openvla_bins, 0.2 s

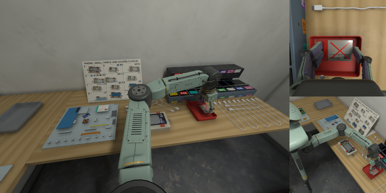R 402 62 663, 33 67 66, 15 66 -74, 80. Base. Camera 518, 0 -79 -62

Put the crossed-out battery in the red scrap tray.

128 130 130 128 128 128 161 128 128 128
